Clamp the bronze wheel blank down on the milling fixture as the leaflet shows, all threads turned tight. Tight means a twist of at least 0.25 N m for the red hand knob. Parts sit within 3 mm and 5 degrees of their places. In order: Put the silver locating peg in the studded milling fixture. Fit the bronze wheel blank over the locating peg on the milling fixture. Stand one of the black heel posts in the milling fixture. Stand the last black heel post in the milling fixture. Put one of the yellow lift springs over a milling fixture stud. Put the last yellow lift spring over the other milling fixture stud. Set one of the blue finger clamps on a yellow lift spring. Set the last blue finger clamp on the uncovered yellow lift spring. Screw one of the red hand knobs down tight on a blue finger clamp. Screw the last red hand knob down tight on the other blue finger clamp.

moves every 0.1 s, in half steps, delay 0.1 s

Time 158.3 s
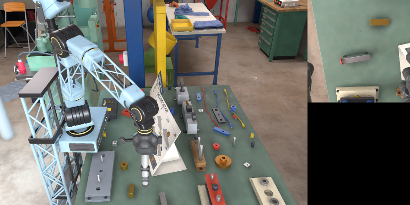C532 R488710465500600501504499600152t500408676i530590678m500590678r470590678e407599537

hold
R500494500
R500482500e500482500
R500466500e500464500
R500450500e500452500
R500446500e499452502
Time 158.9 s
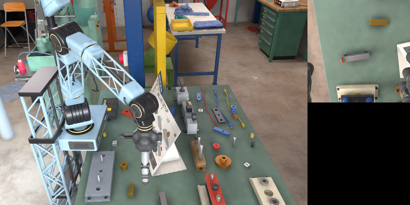C532 R488703465500600501504499600152t500408676i530590678m500590678r470590678e407593537

R500444500e499452502
R498450501e500454500
R500456500e500456500
R500458500e500456500
R500464500e501456498
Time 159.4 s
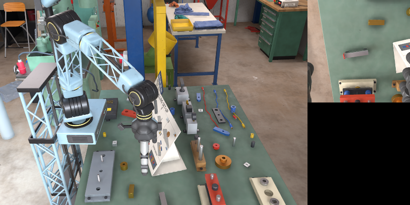C532 R488691465500600501504499600152t500408676i530590678m500590678r470590678e407582537

R500478500e501466496
R500494500
hold
hold
hold
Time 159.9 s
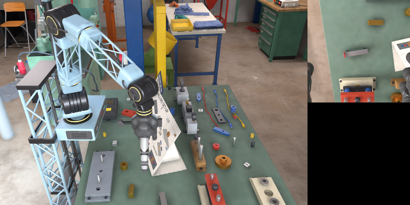C532 R488688465500600501504499600152t500408676i530590678m500590678r470590678e407577537

hold
B499500501
B492500508
B481500519
B467499533
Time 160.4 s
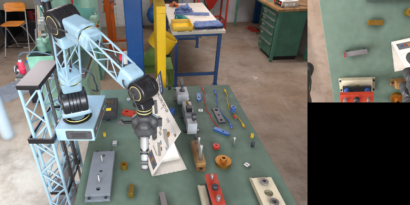C532 R487689469500600501501499600152t500408676i530590678m500590678r470590678e405577538

R497498503 B456498544
B446497554
R500498502 B438497560
B432496565
R498498500 B429496569
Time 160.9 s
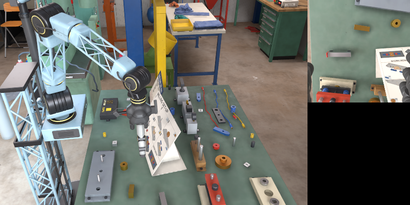C532 R478688490499600500483499599152t500408676i530590678m500590678r470590678e384577543

B429495570
B431496568
B435496563
B442497556
B451497548
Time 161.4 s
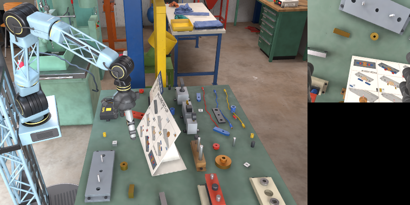C532 R462688514500600500461500592152t500408676i530590678m500590678r470590678e358577544

B462498536
R502502498 B474499524
B488499511
R501502496 B499499508
B507500514
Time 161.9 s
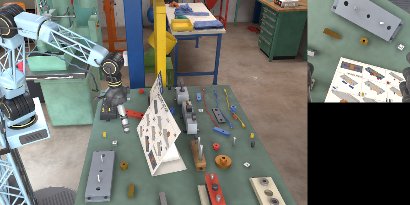C532 R455688520500600500454500589152t500408676i530590678m500590678r470590678e350577543

B513500526
R501498504 B520500539
B526501549
B530501560
R501500504 B534502568
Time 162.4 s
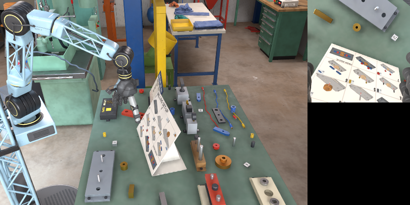C532 R470688551499600500441499581152t500408676i530590678m500590678r470590678e360577555

B538502574
B541503579
B542503581
B543503584
B543503583
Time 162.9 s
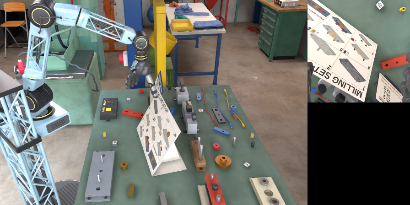C532 R482688602499600500424499564152t500408676i530590678m500590678r470590678e376577581

B542503581
B540503577
B537503571
B533503563
B528502553
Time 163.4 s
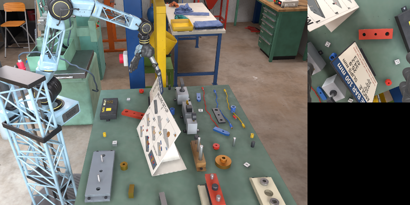C532 R481688662499600500409500541152t500408676i530590678m500590678r470590678e384577611

B523502542
B517501532
R501500497 B511501521
B505501508
R501498494 B503501498
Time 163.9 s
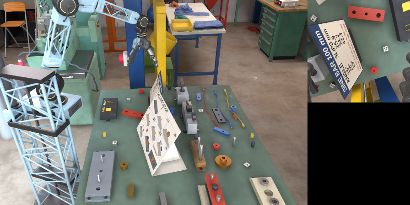C532 R477688679499600500406500533152t500408676i530590678m500590678r470590678e385577623

B503501489
R502500499 B505501482
B507501474
R501500497 B510500467
R501500497 B512500459
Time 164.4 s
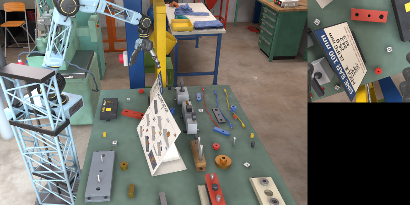C532 R483688672499600500408500539152t500408676i530590678m500590678r470590678e387577622

B514500452
B516500446
B518500440
R500500500 B520499434
B521499428
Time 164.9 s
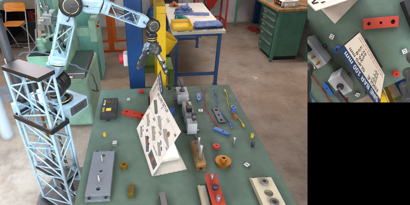C532 R497688651499600500417500556152t500408676i530590678m500590678r470590678e394577620

B522499424
R501500498 B523499420
B525499416
B526498412
B527498410
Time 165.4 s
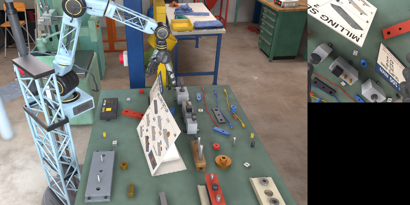C532 R511688613499600500437499578152t500408676i530590678m500590678r470590678e402577615

B527498409
B527498409
B526498408
B526498409
B526498412
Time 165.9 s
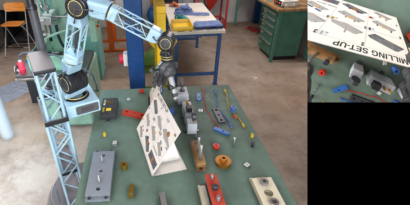C532 R512688573499600501463499593152t500408676i530590678m500590678r470590678e409577607

B526498414
B525498417
B523498420
B522498425
B521498430
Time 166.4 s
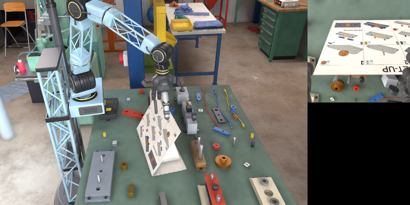C532 R505688541500600501487499599152t500408676i530590678m500590678r470590678e413577598

B520498437
B518498443
B515498450
R500500502 B513499456
B511499464
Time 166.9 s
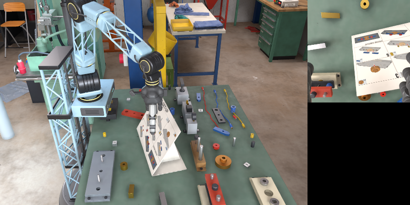C532 R493688517500600501506499600152t500408676i530590678m500590678r470590678e414577591

B510499471
B507499478
R501498502 B505499486
R501498504 B502499493
hold
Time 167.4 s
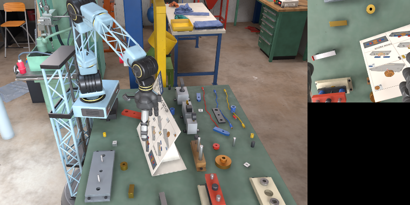C532 R489688510500600501513499599152t500408676i530590678m500590678r470590678e415577589

hold
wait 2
B500500500
Ri500504498r500504498
Ri500515493r500515493
Ri500524487r500524487
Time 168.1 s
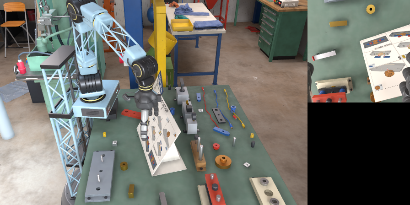C532 R488688510500600501513499599152t500408676i530592677m500590678r470592677e415577589

Ri500528483r500528483
Ri500521485r500521485
hold
hold
Ri500502498r500502498
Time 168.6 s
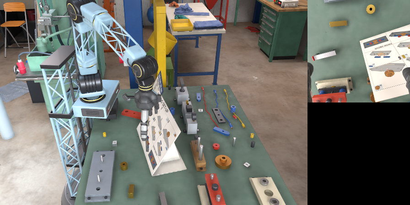C532 R489688510500600501513499599152t500407676i530623658m500590678r470623658e415577589

R501500502t500501500m500499500
R516498509500502500500t500504500m500496500
R537496519500504500500t500508500m500492500
R564496530500508500500t500510500m500491500
R585496540502510499500t500511500m500490500
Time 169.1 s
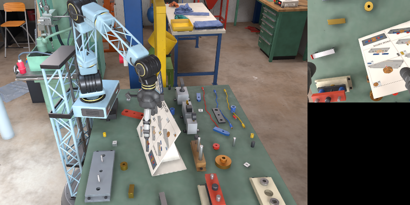C532 R495688513500600501516499599144t500415676i530625657m500582679r470625657e417578588

R597500546501512497500t500509499m500490499
R604504547501512497500t500507499m500490499
R607510548499512498500t500506499m500490499
R609514548501514497500t500506500m500490500
R608520546501516497500t500507500m500489500
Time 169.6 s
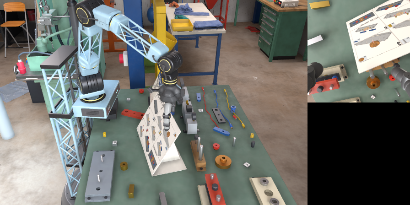C532 R523690526501600502529498596114t500427676i530625657m500565678r470625657e428582584

R605524543501516497500t500508500m500488500
R605530543501516497500t500509500m500488500
R603536543501518497500t500509500m500488500
R600542542501520497500t500509500m500489500
R600546540501520497500t500509500m500489500
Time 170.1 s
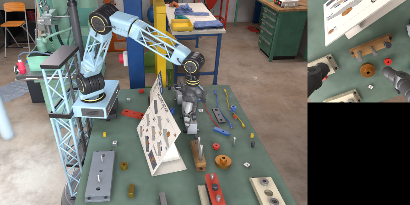C532 R546697536501600502542497591088t500437676i530625657m500549678r470625657e445590579

R597550539501518497500t500509500m500488500
R595554540501518497500t500509500m500488500
R593558541501518497500t500509500m500488500
R592562541501518497500t500510500m500489500
R587564541499518498500t500511500m500489500
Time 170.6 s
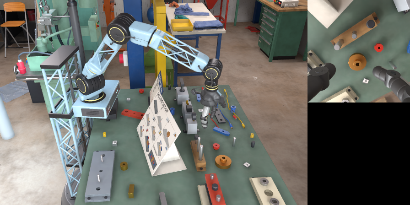C532 R570711546502600503556496583059t500450676i530625657m500532678r470625657e465602577

R585568541499518498500t500512500m500496500
R586568543501516497500t500512500m500496500
R585570541501514497500t500512500
R581572543501514497500t500512500
R580572545501514497500t500502499m500498499
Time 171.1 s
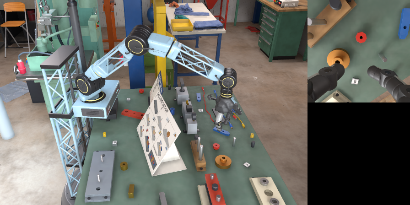C532 R592728556503600504567495574035t500466676i530625657m500525678r470625657e484617579

R573568544501512497500t500508498i500496503m500486496r500496503
R567564539501510497500t500502500i500501500m500499501r500501500
R550554531t500504500i500501499m500502501r500501499
R533542520499504498500t500503501
R513524508t500505499i500498502m500493498r500498502e509518497
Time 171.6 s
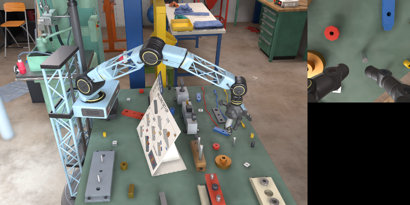C532 R607744566504600504573495568028t500472676i530624657m500523678r470624657e497632583

R503510501t500500501i500501500m500501500r500501500
Rt500501500
R500498500
hold
R504510501
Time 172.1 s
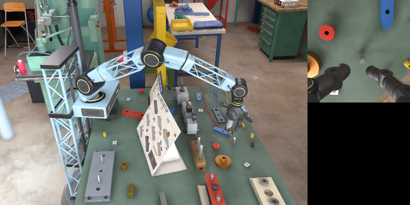C532 R607744566504600504573494568027t500473676i530623658m500523678r470623658e498633582

R515538507
R521558511
R514554510
R503536501t500502500m500498500
R497526499t500505500m500496500
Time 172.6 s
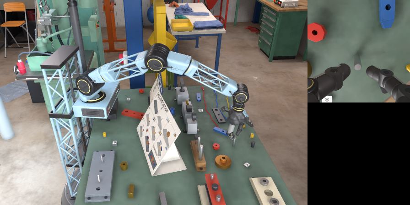C532 R610754567504600504573494568026t500474676i530623659m500523678r470623659e502640582

R500528500
R502528499t500505500m500496500
R500520500t500505500m500496500
R500512500t500505500m500496500
Rt500505500m500496500
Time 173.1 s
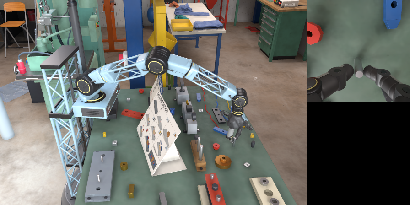C532 R610760567504600504573494568013t500481676i530623659m500517678r470623659e503643582

Rt500501500m500499500
R498498501t500504498i500500499m500493497r500500499
R500496500t500508496i500496503m500486494r500496503
R500488500t500510496i500492506m500483493r500492506
R500472500t500510496i500493506r500493506
R498458501t500510496i500495503r500495503
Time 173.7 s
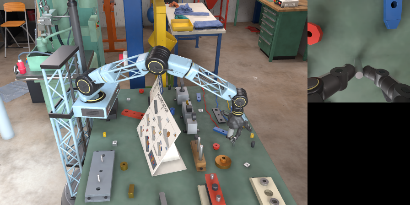C532 R610759567504600504573494568010t500482675i530613667m500516677r470613667e502641582

R498452501i500498502r500498502
R500462500i500497502r500497502
R500480500i500493504r500493504
R500494500i500494503r500494503
hold
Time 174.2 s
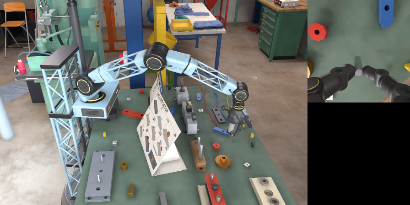C532 R610751567504600504573494568010t500482675i530606671m500516677r470606671e501638582

Ri500495502r500495502
R500498500i500494503r500494503
R492486490i500493503r500493503
R481468477
R463446458
R450434444
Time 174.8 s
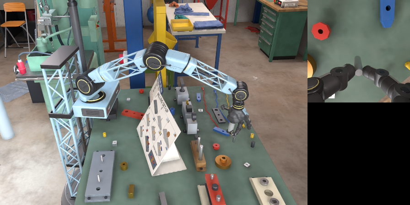C532 R608747564504600504573494568010t500482675i530596675m500516677r470596675e497634581

R439430433
R435428428
R432428429500498500500
R430428430
R426430431
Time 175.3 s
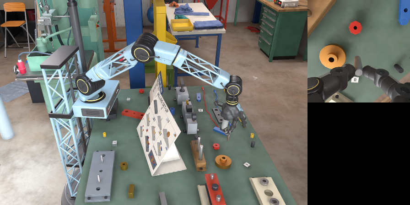C532 R592730548505600504572494569010t500482675i530595676m500516677r470595676e482619574

R424432432
R421436435501498502500
R417436436
R415440437
R412442440
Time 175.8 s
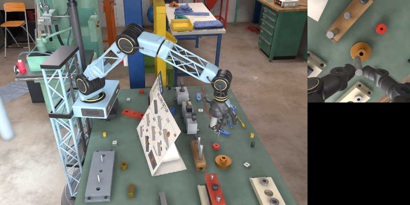C532 R573713531505600504572494569010t500482675i530595676m500516677r470595676e466606570

R409446442
R406450445501498502500
R402454446
R399458450
R394464453500498500500
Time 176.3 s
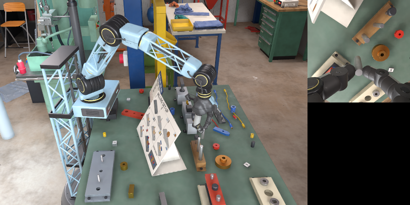C532 R550701517505600504571494570010t500482675i530595676m500516677r470595676e449596570

R389470457
R386478461
R385484465
R383494472499498503500
R381500477e437472519
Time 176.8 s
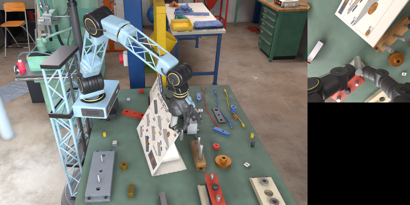C532 R522695507506600504570493571010t500482675i530595676m500516677r470595676e432587575

R381510484501498502500
R382516485
R382524492501498502500
R385530499
R386538503
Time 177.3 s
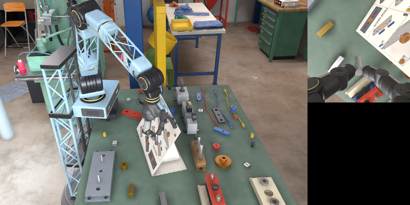C532 R492699503505600504569494572010t500482675i530595676m500516677r470595676e418581581

R387544505
R390550508500498500500
R393552511
R395556515
R398560518
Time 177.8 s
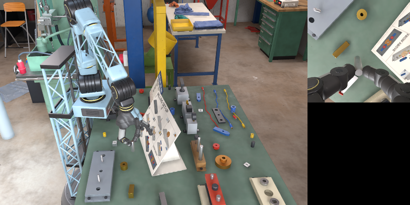C532 R465711505506600504568494573010t500482675i530595676m500516677r470595676e410578586

R401564521501498502500
R404568522
R404572522
R406572523
R413570525
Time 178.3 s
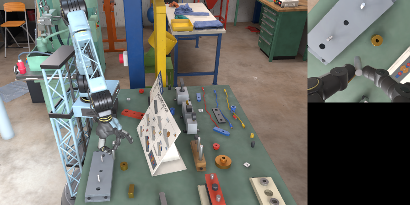C532 R440728510505600504567493574010t500482675i530595676m500516677r470595676e404578584

R422568524
R443560519
R464550511
R485528505498498501500
R494512502
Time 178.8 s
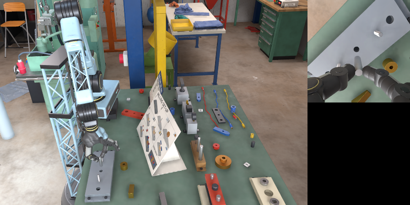C532 R425743515505600504567493574010t500482675i530595676m500516677r470595676e401581577

hold
R502498499
hold
hold
R499510503
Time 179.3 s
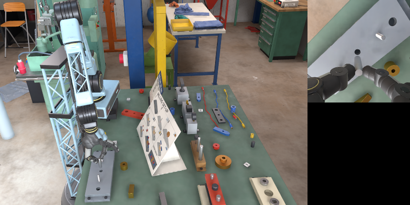C532 R425744515505600503567494574010t500482675i530595676m500516677r470595676e401581578

R496520506
R496528508499500498500
R496524506
R498520505
R499514503
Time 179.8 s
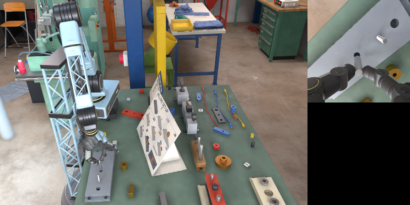C532 R424749516506600503567494574010t500482675i530595676m500516677r470595676e400583574

R500510500
R500510500
R500516500
R500520500
R500516500
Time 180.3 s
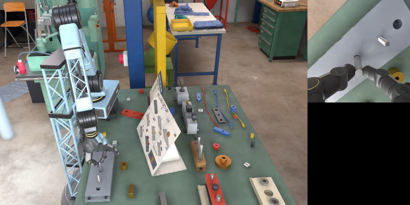C532 R424753516506600503567494574010t500482675i530595676m500516677r470595676e401584570

R500510500
R500504500
hold
R500500500
hold
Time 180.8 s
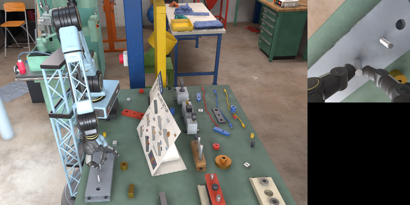C532 R424755516506600503567494574010t500482675i530595676m500516677r470595676e401585569

hold
R500498500t500505498m500492497
R500496500t500499500m500499500
R500494500m500501500
R500490500
R500472500t500499500m500501500
R505452502m500501500
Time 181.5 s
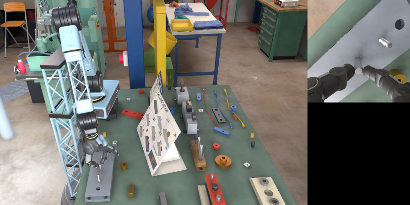C532 R424752516506600503567494574013t500481675i530595676m500517677r470595676e400584571

R529434504t500494500i500513493m500506500r500513493
R556428507t500491500i500520489m500509500r500520489
R579424507500502500500t500488500i500520488m500512500r500520488
R588424508t500487500i500516489m500513500r500516489
R591422505t500487500i500511492m500513500r500511492
